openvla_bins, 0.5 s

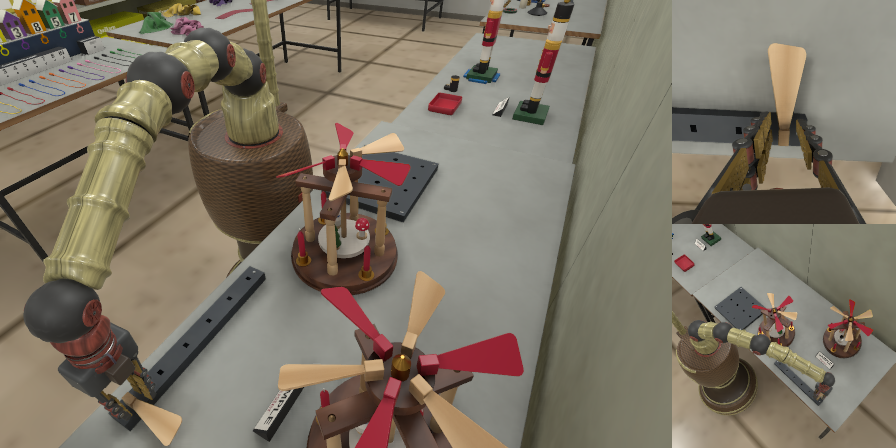R -366 315 703, -3 73 69, -40 62 -67, 34. Base. Camera 726, -3 -75 -66

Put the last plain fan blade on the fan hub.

128 128 128 128 128 128 0 128 128 128
